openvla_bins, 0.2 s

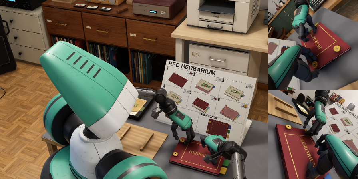R 304 268 1535, -6 60 79, -36 -76 55, 34, tips 16 12 109, 16 78 108, 6 44 75, -10 40 66, -22 39 60. L 209 219 1611, 6 83 56, -88 -22 42, 30, tips 14 -25 124, 24 -69 125, 6 -70 125, -10 -41 63, -22 -39 56. Base. Camera 1131, -7 -83 -56

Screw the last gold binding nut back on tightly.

128 128 128 128 128 128 102 128 128 128 128 128 128 128 128 128 128 128 128 128 128 128 128 129 127 124 78 94 81 129 129 129 128 128 128 128 128 128 128 128 128 128 128 128 128 128 128
